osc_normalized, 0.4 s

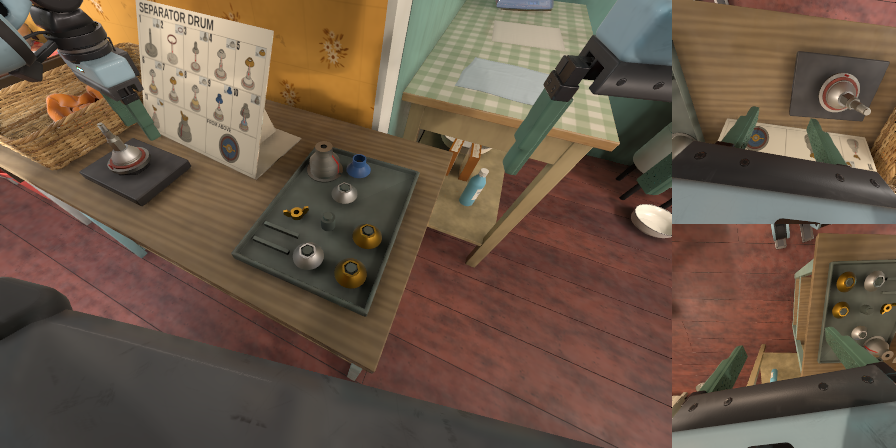R 431 -170 280, 0 0 -100, 0 100 0, 110. L 545 473 161, 1 2 -100, 37 93 2, 68. Base. Camera 205 16 440, 57 13 -81, 22 -98 0

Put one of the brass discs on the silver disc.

[0.000, 0.000, 0.000, 0.000, 0.000, 0.000, -1.00, -0.081, -0.601, -0.054, -0.007, -0.001, -0.199, -0.23, 0.000, 0.000, 0.000]
